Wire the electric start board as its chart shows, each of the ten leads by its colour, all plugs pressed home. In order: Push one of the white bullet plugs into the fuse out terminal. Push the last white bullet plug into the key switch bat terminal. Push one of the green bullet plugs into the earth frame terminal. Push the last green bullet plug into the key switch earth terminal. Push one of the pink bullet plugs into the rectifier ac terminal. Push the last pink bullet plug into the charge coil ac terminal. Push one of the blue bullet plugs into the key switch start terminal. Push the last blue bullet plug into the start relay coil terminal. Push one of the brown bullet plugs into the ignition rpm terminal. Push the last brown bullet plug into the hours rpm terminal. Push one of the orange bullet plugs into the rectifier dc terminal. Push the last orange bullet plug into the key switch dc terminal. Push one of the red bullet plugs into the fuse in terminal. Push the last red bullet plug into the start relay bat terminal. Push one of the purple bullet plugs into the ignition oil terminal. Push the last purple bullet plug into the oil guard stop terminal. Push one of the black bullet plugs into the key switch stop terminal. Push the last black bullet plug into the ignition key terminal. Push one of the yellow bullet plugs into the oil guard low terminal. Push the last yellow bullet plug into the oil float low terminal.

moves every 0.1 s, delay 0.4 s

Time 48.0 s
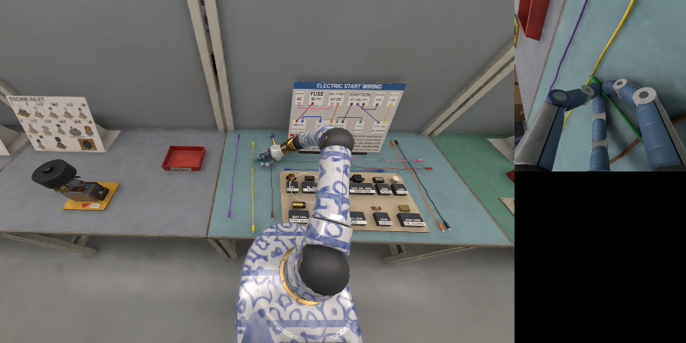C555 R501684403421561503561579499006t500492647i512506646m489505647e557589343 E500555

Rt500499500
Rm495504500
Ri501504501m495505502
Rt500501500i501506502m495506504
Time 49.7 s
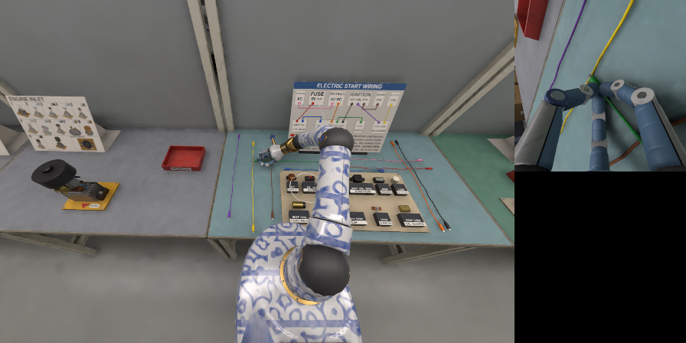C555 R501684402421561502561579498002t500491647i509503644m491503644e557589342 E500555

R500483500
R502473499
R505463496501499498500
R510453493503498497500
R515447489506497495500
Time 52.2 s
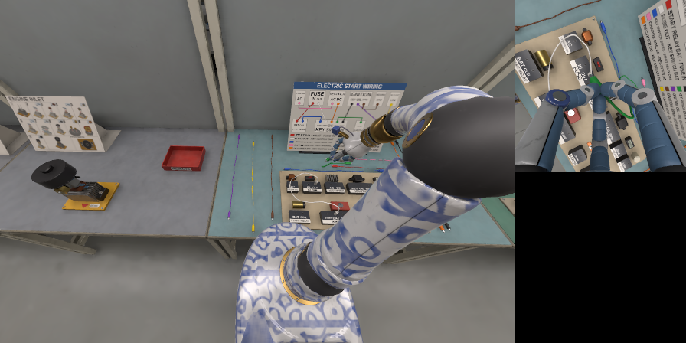C555 R580623353479592533574494567002t500492646i509504645m491503644e549527278 E500555

R552505463505491484500
R549512464504492485500
R547521466503492485500
R542532469502493486500
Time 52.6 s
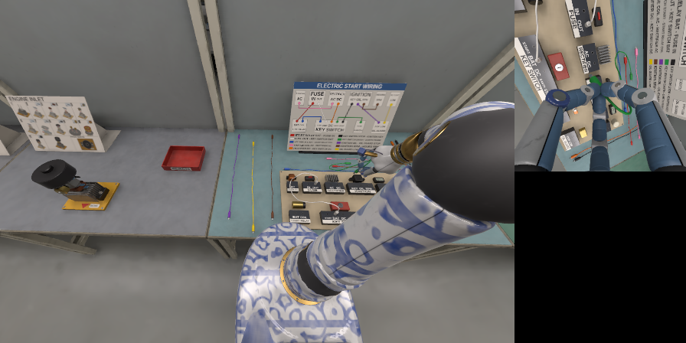C555 R603624339495592539560471574002t500492646i509504645m491503644e548526273 E500555

R535542472502493487500e533509500
R529548476502494487500
R525551479502495489500t500500501
R518547484501497492500
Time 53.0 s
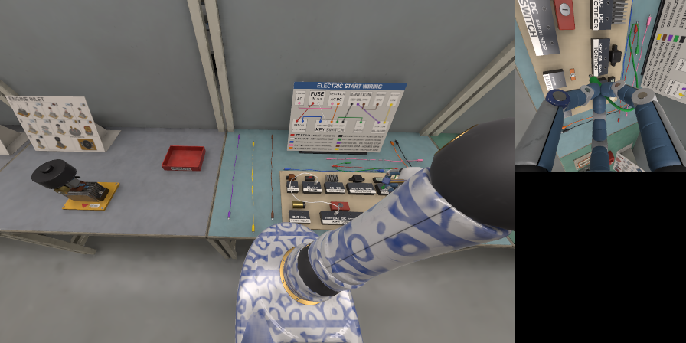C555 R620632327507589544546458578002t500492646i509504645m491503644e556527273 E500555

R512539490500498494500
R505526495
R501514498t500501499
R500506500t500502498
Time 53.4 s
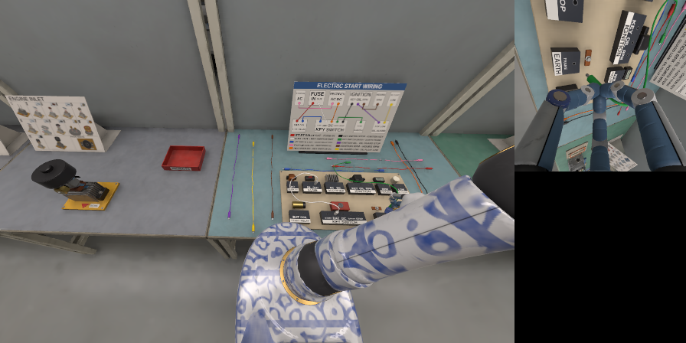C555 R631652318516586548533449580000t500492647i507503644m493503643e573534271 E500555

Rt500503497
hold
Rt500501500
hold
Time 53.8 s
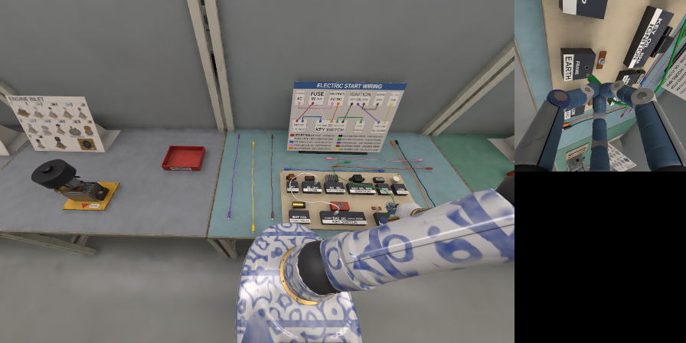C555 R632659317518586548531449580000t500491647i507503644m493503643e580537269 E500555

hold
hold
hold
hold
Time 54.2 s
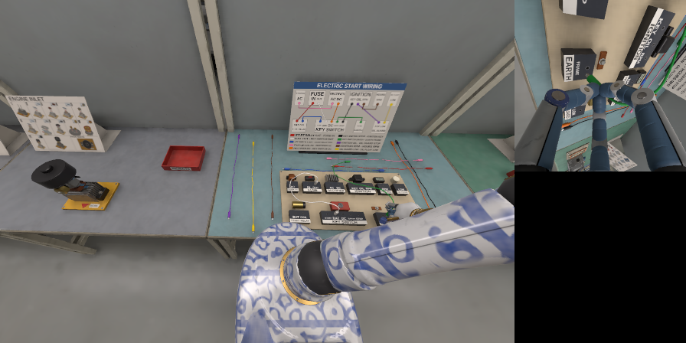C555 R632659317518586548531449580000t500491647i508502644m493503643e580537269 E500555

R500504502
R500508504
R501511506500501500500
R501511507
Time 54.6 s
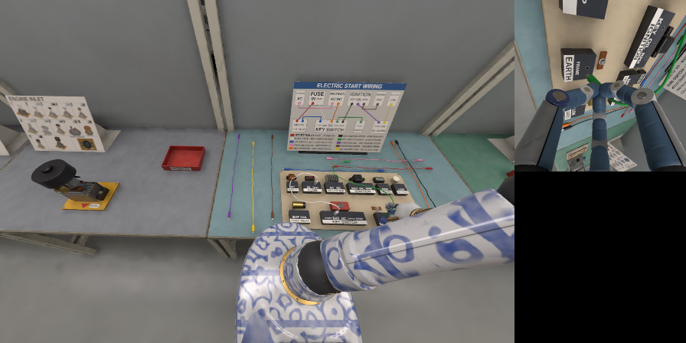C555 R632660317519586548531449580000t500491647i508502644m493503643e580537269 E500555

R502509505
R504506503
R504504502
R504504502
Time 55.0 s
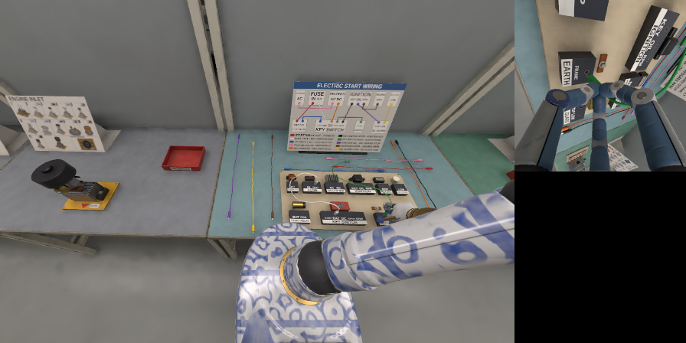C555 R633664320519586548531449580000t500491647i508502644m493503643e584540269 E500555

R504504502
R504504502
R504504502
R503504501
